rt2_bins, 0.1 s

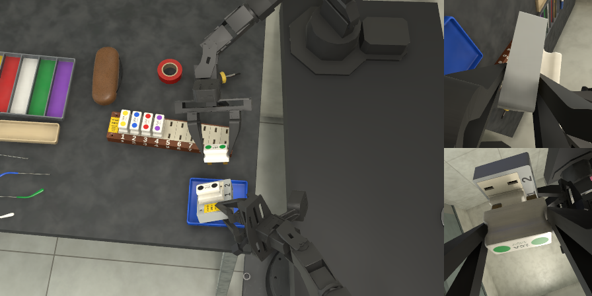R 354 -74 227, -7 87 -49, -99 1 16, 49. L 338 34 186, 67 -55 -50, 26 -45 85, 21. Camera 385 389 1304, -4 -40 -92, -100 -1 4

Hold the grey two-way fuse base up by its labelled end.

0 127 132 127 130 127 129 105 125 129 131 134 122 120 211
